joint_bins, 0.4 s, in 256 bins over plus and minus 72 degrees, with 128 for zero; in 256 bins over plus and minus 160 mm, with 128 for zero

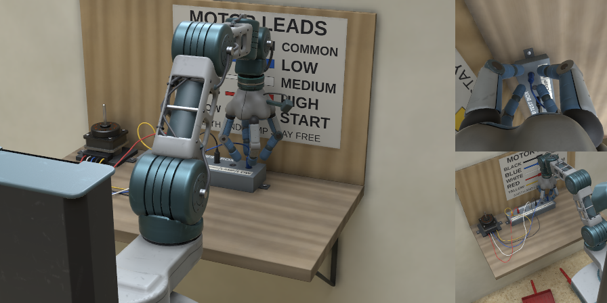R joints -1 -3 30 77 0 73 -118, 672 28 75, 0 0 -100, -51 86 0, 41, tips 0 -31 157, 29 0 157, 0 29 157, -29 0 156. Torso joints 518. Camera -833 -554 719, 86 36 -37, 39 -92 0

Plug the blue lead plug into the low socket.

129 128 120 124 128 140 127 72 128 129 129 126 128 128 128 126 128 130 128 128 128
